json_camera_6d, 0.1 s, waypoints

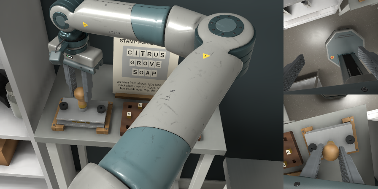R -172 -2 834, -6 69 72, -91 -34 25, 36. L -444 -50 541, -6 69 72, 98 17 -9, 128. Camera 1611, 6 -69 -72
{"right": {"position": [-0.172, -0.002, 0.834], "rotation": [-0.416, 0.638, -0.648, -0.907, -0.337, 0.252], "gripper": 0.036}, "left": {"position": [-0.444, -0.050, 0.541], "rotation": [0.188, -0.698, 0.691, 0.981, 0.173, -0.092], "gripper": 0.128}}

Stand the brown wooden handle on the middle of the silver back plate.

{"right": {"position": [-0.172, -0.001, 0.836], "rotation": [-0.874, 0.314, -0.370, -0.482, -0.649, 0.588], "gripper": 0.027}, "left": {"position": [-0.445, -0.050, 0.541], "rotation": [0.184, -0.698, 0.692, 0.981, 0.170, -0.090], "gripper": 0.128}}
